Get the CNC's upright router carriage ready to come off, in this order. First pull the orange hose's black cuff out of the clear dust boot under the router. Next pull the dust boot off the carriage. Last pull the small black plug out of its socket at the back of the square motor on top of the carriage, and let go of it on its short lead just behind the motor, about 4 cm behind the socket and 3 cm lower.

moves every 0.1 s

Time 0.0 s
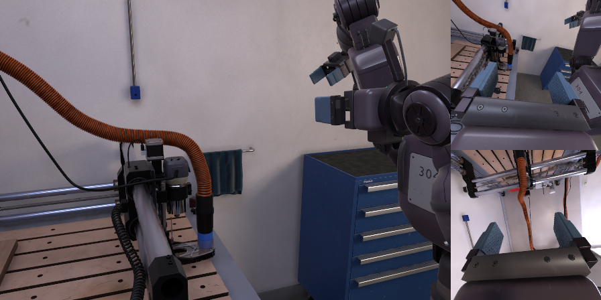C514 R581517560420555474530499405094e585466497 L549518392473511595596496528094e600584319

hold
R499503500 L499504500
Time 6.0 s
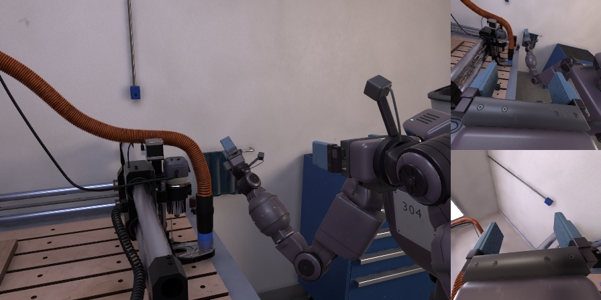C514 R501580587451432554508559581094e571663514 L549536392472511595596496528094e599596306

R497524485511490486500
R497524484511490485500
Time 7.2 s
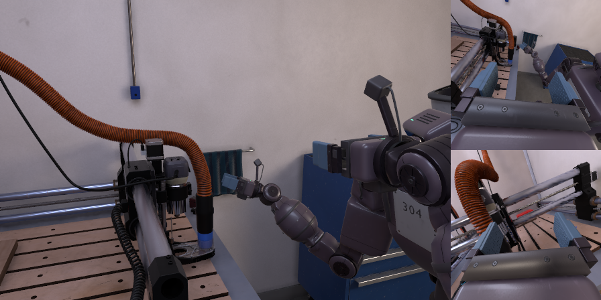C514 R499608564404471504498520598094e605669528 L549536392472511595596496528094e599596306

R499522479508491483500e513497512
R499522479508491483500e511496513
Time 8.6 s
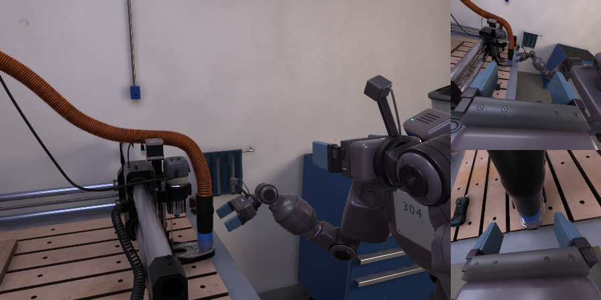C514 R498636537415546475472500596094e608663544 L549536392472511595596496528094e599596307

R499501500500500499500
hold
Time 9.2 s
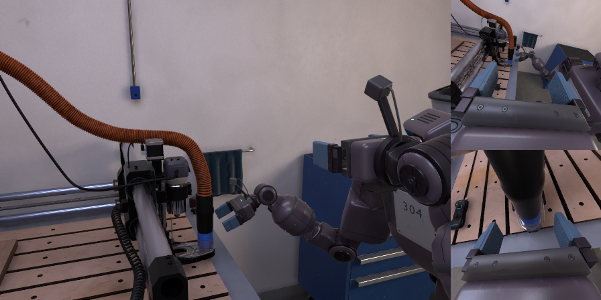C514 R496636536413544476473500596094e606664543 L549536392472511595596496528094e599596307

R477494496498509509500
R474495495498509509490
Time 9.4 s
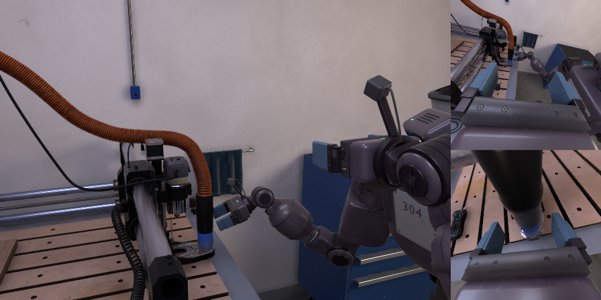C514 R490634535409537482481500598079e603665539 L549536392472511595596496528094e599596307

R473499496499506506500
R474503497499503503493e480503485
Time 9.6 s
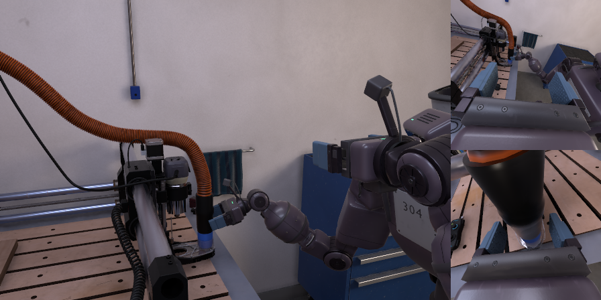C514 R486634535407534485484500599079e599666535 L549536392472511595596496528094e599596307

R477506497
R483505497500501501500
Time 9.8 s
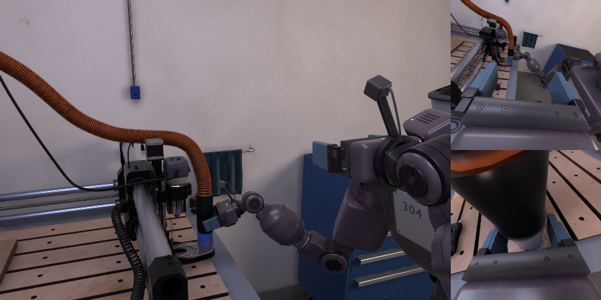C514 R480636534407533485485500599072e595667532 L549536392472511595596496528094e599596307

hold
R498501500
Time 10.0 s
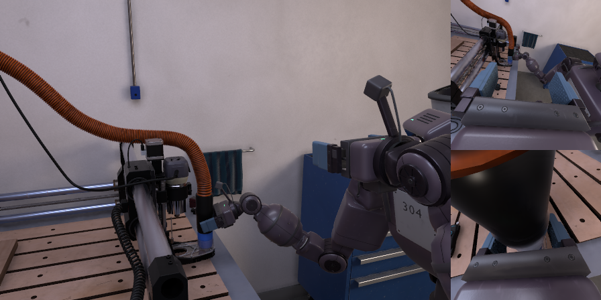C514 R479636534406532486485500599072e594667532 L549536392472511595596496528094e599596307

hold
R500500500500500500460
R500500500500500500460
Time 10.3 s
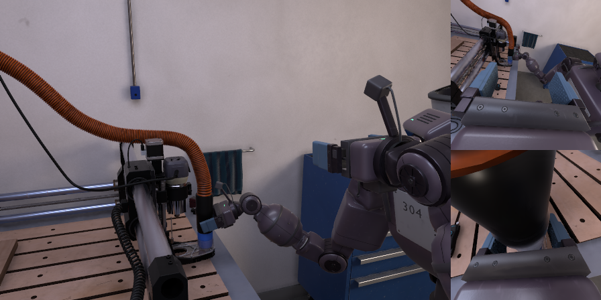C514 R479636534406532486485500599072e594667532 L549536392472511595596496528094e599596307

R500500500500500500460
R500500500500500500460
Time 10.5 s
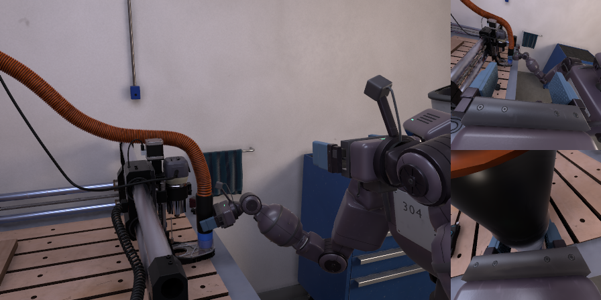C514 R479636534406532486485500599055e594667532 L549536392472511595596496528094e599596307

R500500500500500500460
R500500500500500500490
R500500500500500500490
R500500500500500500490
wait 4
R500493500
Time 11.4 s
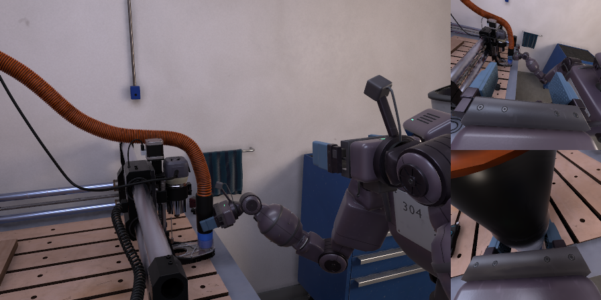C514 R479636534406532486485500599054e594667532 L549536392472511595596496528094e599596307

R501485500
R502477501500500501500
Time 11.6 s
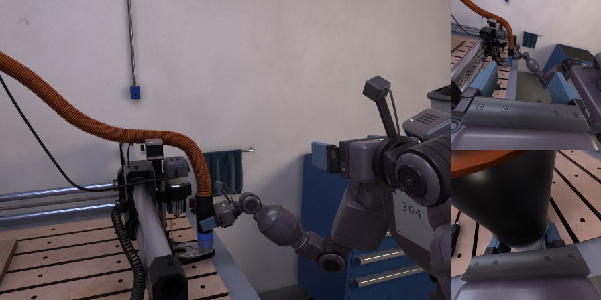C514 R479636534407534486485500599054e593666532 L548536392472511595596496528094e599596306

R504468501500500505500
R507466502500500508500
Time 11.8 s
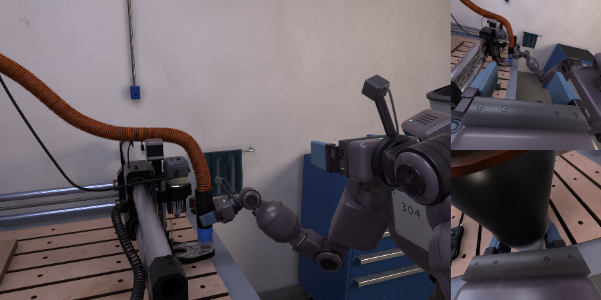C514 R479629534406531486485500599054e591665534 L549535392472511595596496528094e599596306

R507479502499500508500
R504489502
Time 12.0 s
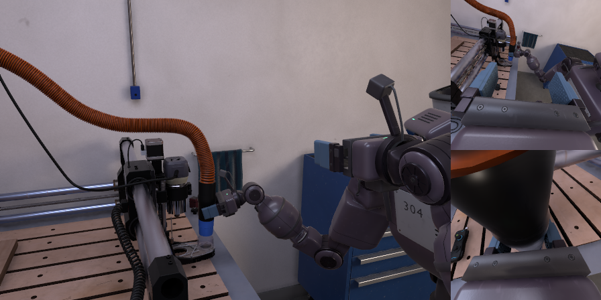C514 R481624534405527486485499599054e591665534 L549536392472511595596496528094e599596307

R502495500499500503500
R502498500
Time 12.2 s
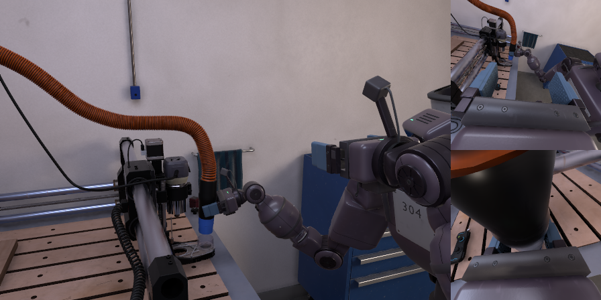C514 R481623534404525486485500599054e591665534 L548536392472511595596496528094e599596307

hold
hold
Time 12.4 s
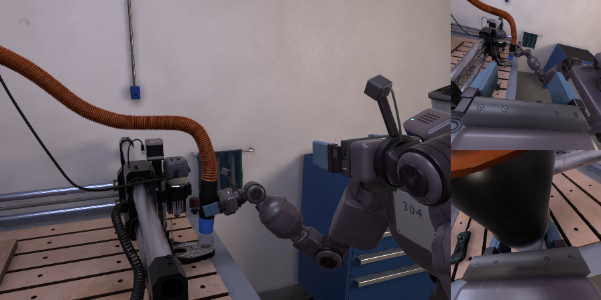C514 R481623535404525486485500599054e592665534 L549536392472511595596496528094e599596307

R500500500500500502500
hold
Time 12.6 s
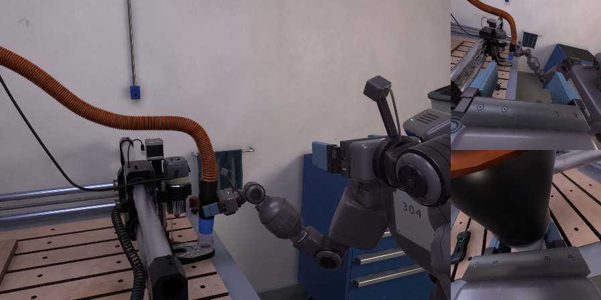C514 R481623535404525486485500599054e592665534 L549536392472511595596496528094e599596307

hold
hold
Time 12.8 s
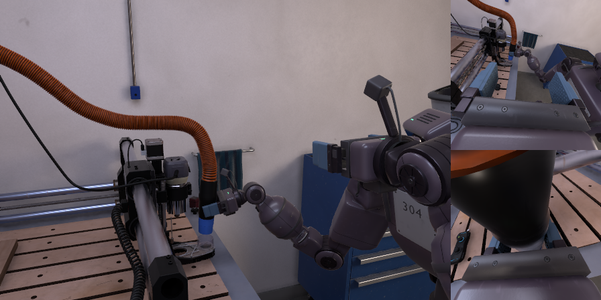C514 R481623535404524486485500599054e592665534 L549536392472511595596496528094e599596307

R497499511
R494498524e496494513
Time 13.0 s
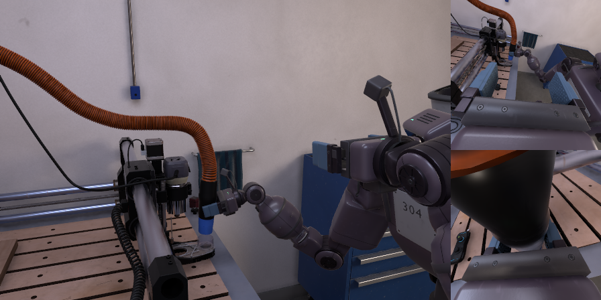C514 R481623536404524485485500599054e592665535 L549536392472511595596496528094e599596307

R489499539e494489522
R486501546500500500500e492486525
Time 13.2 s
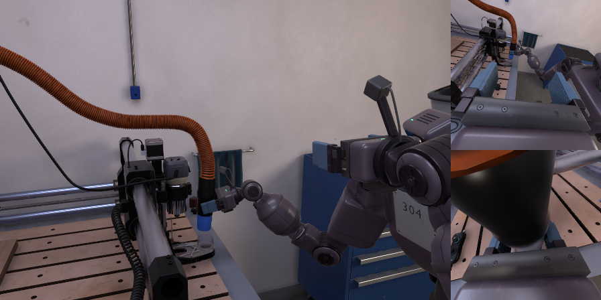C514 R479623543404524485485500599054e591663539 L549536392472511595596496528094e599596306

R480505547
R475510542500500499500
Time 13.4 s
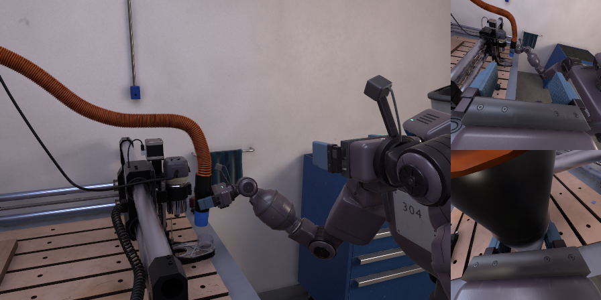C514 R476624550404525485484499599054e589660545 L549536392472511595596496528094e599596306

R468518532500501498500
R463524521500501498500
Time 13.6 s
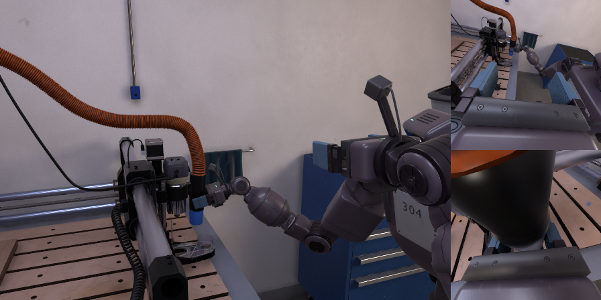C514 R469627560405527485484499599054e585656548 L549536392472511595596496528094e599596306

R460530508500501497500
R460531500500500497500e470493490
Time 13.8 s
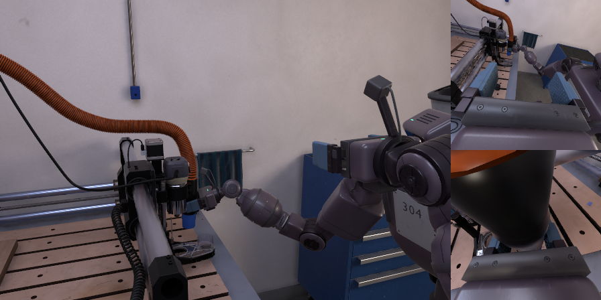C514 R463632562405528485485499599054e580654548 L549536392472511595596496528094e599596306

R464529495500500497500
R471525495500501498500
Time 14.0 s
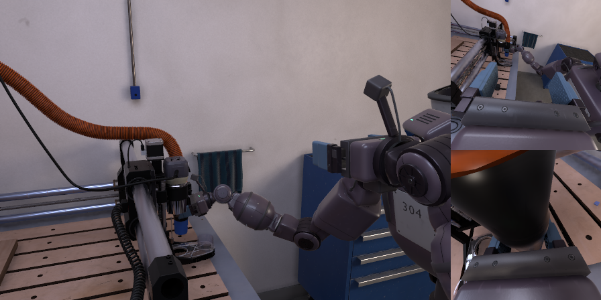C514 R453640562406531485484500599054e574653546 L549536392472511595596496528094e599596307

R480520496500501498500
R487516497
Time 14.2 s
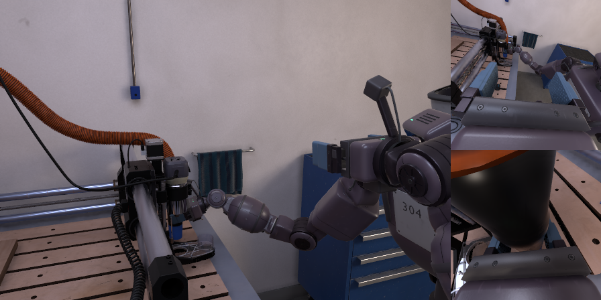C514 R450643561406532486485500599054e571652544 L549536392472511595596496528094e599596306

R493515498
R497514499500500499530
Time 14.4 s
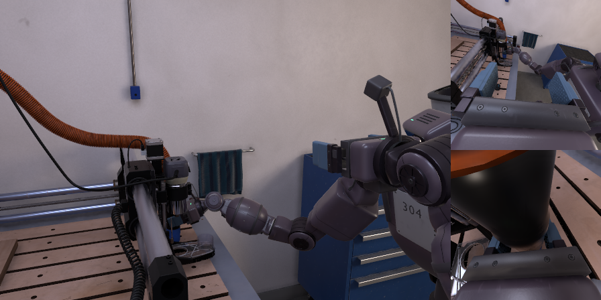C514 R447647561406532486485500599054e570652544 L549536392472511595596496528094e599596306

R500510499
hold
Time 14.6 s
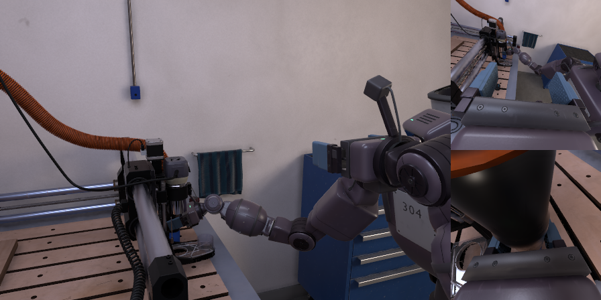C514 R447649561407533486485500599054e570652543 L549536392472511595596496528094e599596306

hold
hold
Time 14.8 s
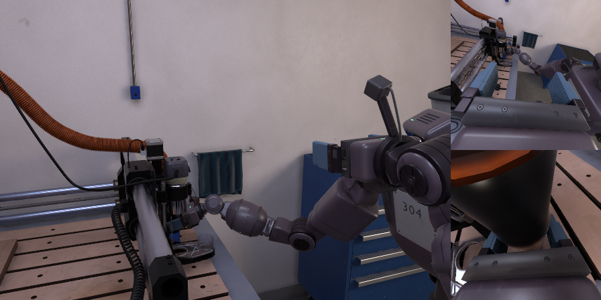C514 R447649560407533486485500599074e570652543 L549536392472511595596496528094e599596307

hold
hold
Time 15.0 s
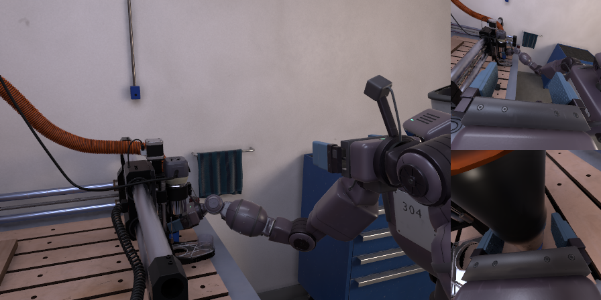C514 R447650560407533486485500599084e570652543 L549536392472511595596496528094e599596307

hold
hold
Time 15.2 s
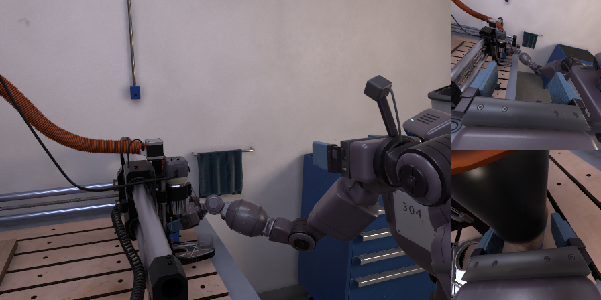C514 R447650560407533486485500599084e570652543 L549536392472511595596496528094e599596307

R511496502500500498503
R523492503501500496509
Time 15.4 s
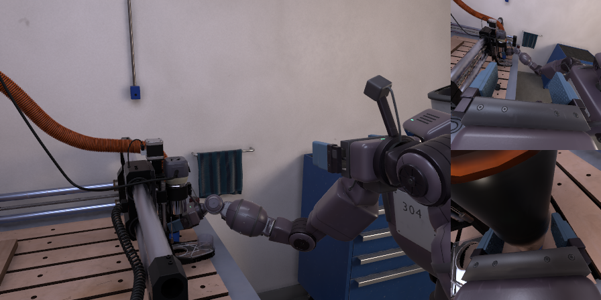C514 R448649561407534486485500599084e571653544 L548536392472511595596496528094e599596307

R537488503501500494500
R543486498501500493500e530508509
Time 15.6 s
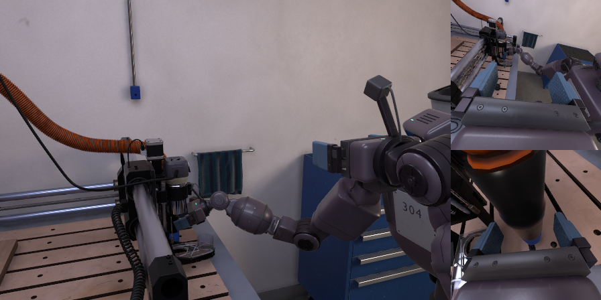C514 R455647561408538486485500599093e576654546 L549536392472511595596496528094e599596307

R545487488501500491500e529510505
R543487477502500490500e525509502
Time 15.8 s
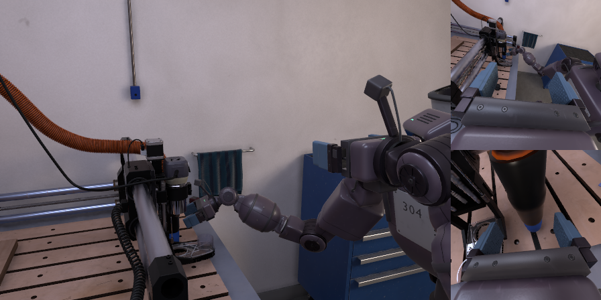C514 R462644560410541486485500599093e582656547 L549536392472511595596496528094e599596307

R540489470502500490500e522508501
R538492466502500490500e519506499
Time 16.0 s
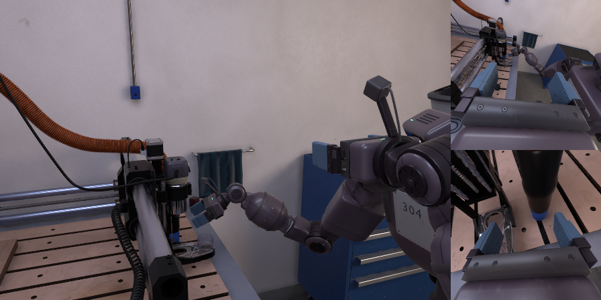C514 R471642555413548487485500599093e587658547 L549536392473511596596496528094e599596307

R534499462501500489500e514507495
R528506459501499488495e509507492
